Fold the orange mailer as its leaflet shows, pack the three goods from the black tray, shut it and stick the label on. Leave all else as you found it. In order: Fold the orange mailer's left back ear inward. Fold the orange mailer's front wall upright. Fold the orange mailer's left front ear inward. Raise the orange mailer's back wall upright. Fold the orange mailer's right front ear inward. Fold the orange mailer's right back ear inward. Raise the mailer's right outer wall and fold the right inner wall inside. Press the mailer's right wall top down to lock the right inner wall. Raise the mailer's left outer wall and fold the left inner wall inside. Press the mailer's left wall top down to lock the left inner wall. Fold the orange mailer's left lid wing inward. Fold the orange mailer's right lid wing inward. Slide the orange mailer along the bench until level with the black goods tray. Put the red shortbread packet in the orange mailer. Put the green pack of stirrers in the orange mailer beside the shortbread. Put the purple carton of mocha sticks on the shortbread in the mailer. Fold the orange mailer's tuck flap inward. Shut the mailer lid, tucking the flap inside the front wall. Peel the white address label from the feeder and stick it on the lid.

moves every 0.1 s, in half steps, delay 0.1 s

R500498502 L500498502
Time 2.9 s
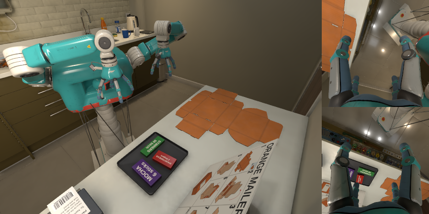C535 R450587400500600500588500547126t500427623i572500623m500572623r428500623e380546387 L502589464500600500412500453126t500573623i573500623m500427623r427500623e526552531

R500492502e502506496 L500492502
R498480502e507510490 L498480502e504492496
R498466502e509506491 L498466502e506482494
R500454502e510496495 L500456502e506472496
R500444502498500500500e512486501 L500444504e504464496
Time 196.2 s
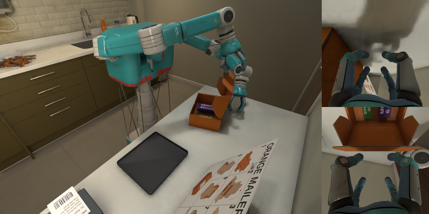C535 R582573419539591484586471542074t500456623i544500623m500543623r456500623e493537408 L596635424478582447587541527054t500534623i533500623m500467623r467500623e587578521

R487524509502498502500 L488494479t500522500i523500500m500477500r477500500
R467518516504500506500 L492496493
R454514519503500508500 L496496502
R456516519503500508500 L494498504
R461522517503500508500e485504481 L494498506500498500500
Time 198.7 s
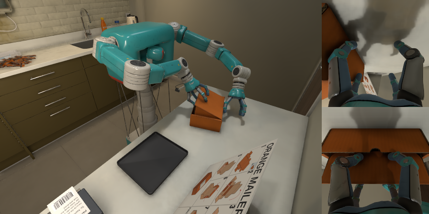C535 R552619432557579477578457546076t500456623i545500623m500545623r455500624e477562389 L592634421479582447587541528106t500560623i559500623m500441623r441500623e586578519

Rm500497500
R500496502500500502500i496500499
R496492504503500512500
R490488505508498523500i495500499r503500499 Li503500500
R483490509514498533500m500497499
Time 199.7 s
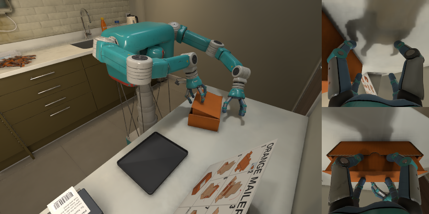C535 R546619434521597491589484542073t500457623i542500623m500543622r456500623e481558392 L592634421479582447587541529106t500560623i560500623m500441623r441500623e586578519

R494510504514500531500e521502518
R496512504510500525500e519506517
R498514502505500514500m500500501
R498514502m500501501r501500501
R498512500m500502501
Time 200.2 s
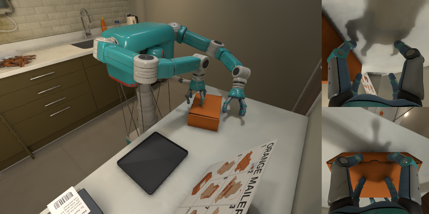C535 R545623434500600500591500541072t500456623i544500623m500542623r457500623e485560396 L592634421479582447587541529106t500560623i560500623m500441623r441500623e586578520

Rr499500500
Rm500502500
hold
Rm500503500
hold
Rr498500501
Re498516500
Rm500504501e496530500
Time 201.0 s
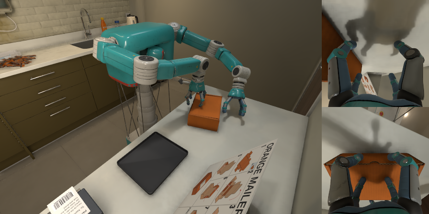C535 R545624434500600500591500541073t500456623i544500623m500543623r457500623e485561396 L592634421479582447587541529106t500560623i560500623m500441623r441500623e586578520

Rt500503500i497500500m500499501r502500501e494534500 L500496502t500498500i497500500m500502500r502500500
R498482500t500511500i489500500m500489500r511500500 L510486507t500489500i489500500m500511500r511500500
R498458498t500512500i488500500m500488500r512500500 L519474515t500488500i488500500m500512500r512500500
R495438465t500512500i488500500m500488500r513500500 L518454525504500498500i488500500m500511500r512500500
R486436425t500513500i487500500m500487500r513500500 L510434531510500497500t500495500i488500500m500512500r512500500
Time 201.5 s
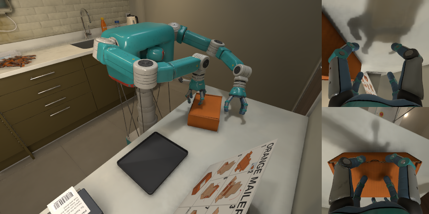C535 R545618433500600500591500541054t500467623i534500623m500535623r467500624e483561394 L595631424479582447587540529086t500550624i550500623m500450623r451500623e589575522

R467446399t500512500i487500500m500487500r512500500 L499426536512500495500t500496500i488500500m500512500r512500500
R450462396t500506498i491500497m500491497r509500497 L491432545513500493500t500495500i488500500m500512500r512500500
R433476401t500502499i497500499m500497499r503500499 L484442555514500495500t500493500i488500500m500512500r512500500
R425484404t500505498i492500497m500492497r508500497 L475450560514500495500t500489500i488500500m500512500r512500500
R417492408t500515494i480500491m500480491r520500491 L465466564512500495500t500488500i488500500m500513500r512500500
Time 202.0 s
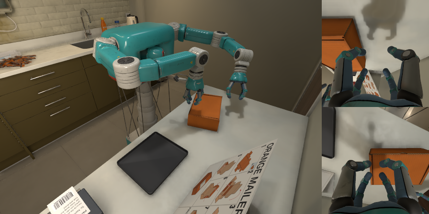C535 R533608407500600500591500541029t500479622i521500622m500521622r480500622e463557380 L594614436483589457589533533061t500541624i533500623m500467623r468500623e595562532

R412496413t500499501i501500501m500501501r499500501 L461476565512500495500t500487500i488500500m500513500r512500500
R411500425490492497500t500501500i498500500m500498500r502500500 L459488563512500495500t500487500i488500500m500513500r513500500
R413500433480482495500t500493504i509500505m500509505r490500505 L459494559512500497500t500487500i489500500m500506500r506500500
R414500441473474492500 L469498546510500497500t500487499i494500499m500506499r506500499
R416500446469472490500 L480500529506500498500t500497499i496500498m500506498r505500498
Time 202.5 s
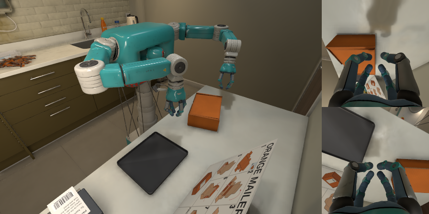C535 R510608385503599490587502549021t500482622i516500622m500516622r484500622e435554373 L583611453488594468590524537025t500521624i516500624m500483624r483500624e598557543

R416502450467472489500 L487500513t500491495i485500492m500518492r518500492
R413502451467472489500 L496498506t500498499i498500499m500502499r502500499
R411502453467470489500i501500500 Lt500490496i489500495m500510494r510500494
R411502453469470488500 Lt500485492i481500487m500519486r518500487
R409504453469472488500 Lt500482489i477500483m500524482r523500483
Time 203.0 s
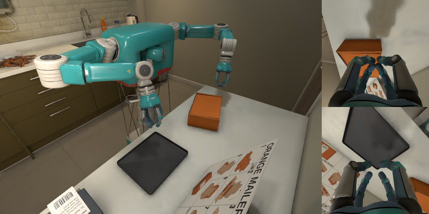C535 R487609370520591464571512569026t500480624i519500623m500519623r481500623e402547378 L582611455488594469590523537004t500510620i507500619m500493619r493500619e598556544

R409502455467472489500 Lt500507504i507500504m500493504r492500505
R409502457467472489500 Lt500506503i504500503m500497502r495500503
R411502459467472487500 Lt500506503i508500504m500493503r492500504
R418502464471474490500 Lt500502502m500495502
R430502471475476492500 Lm500497502
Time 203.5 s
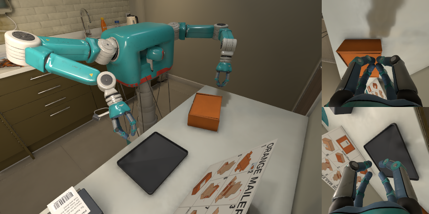C535 R463610357541574447553528580026t500480624i520500623m500519623r481500623e379530396 L582611455488594469590523537012t500513622i511500622m500489622r488500622e598556544

R438502471479480492500
R444502474481482493500
R449500478481484493500
R455500481482484495500
R457498481482484495500e474514522
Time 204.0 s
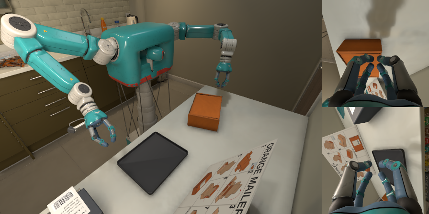C535 R447611350556560443541540582026t500480624i520500623m500519623r481500623e373526405 L582611455488594469590523537014t500514623i514500623m500486623r486500623e598556544

R457500479484486495500e472520522
R457502481484486495500
R455502481484486495500
R457502481484486495500
R448504476480484495500e509498487
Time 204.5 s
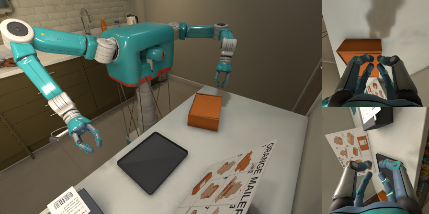C535 R436611344566549442533550580026t500480624i520500623m500519623r481500623e368531409 L582611455488594469590524537014t500514623i514500623m500486623r486500623e598556544

R430508465475478492500e523504466
R417512456471472490500
R414516449471472490500
R416518444477478490500
R425524432e543566437
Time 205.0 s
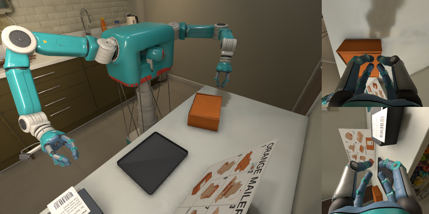C535 R416615333581530449520566572026t500480624i520500623m500519623r481500623e377538395 L581611455488594469590523537014t500514623i514500623m500486623r486500623e598556544

R445526434496498498500
R476526450
R502514470
R505504486
hold
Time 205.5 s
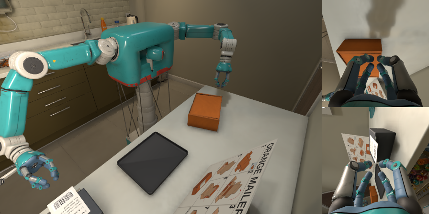C535 R408621320583527451519568571026t500480624i520500623m500519623r481500623e383550387 L582611455488594469590523537014t500514623i514500623m500486623r486500623e598556544

hold
hold
R515506487
R530516474500498500500
R536520469
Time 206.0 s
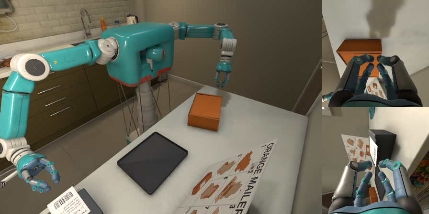C535 R411623317583527451519568571026t500480624i520500623m500519623r481500623e385552386 L582611455488594469590523537014t500514623i514500623m500486623r486500623e598556544

R534518468
R530510472
R526502478
R521496482
R519496483
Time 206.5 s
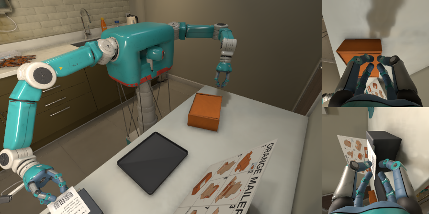C535 R419625310583527452519568571026t500480624i520500623m500519623r481500623e389558383 L582611455488594469590523537014t500514623i514500623m500486623r486500623e598556544

R513498489
hold
hold
hold
Rt500506500i495500500m500495500r505500500
hold
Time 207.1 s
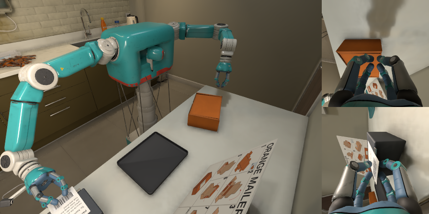C535 R421626308583527451519568571024t500482624i519500623m500519623r481500623e390558382 L582611455488594469590523537014t500514623i514500623m500486623r486500623e598556544

Rt500506500i495500500m500495500r506500500
Rt500506500i495500500m500494500r506500500
Rt500506500i495500500m500495500r506500500
Rt500506500i495500500m500494500r506500500
Rt500506500i494500500m500494500r506500500
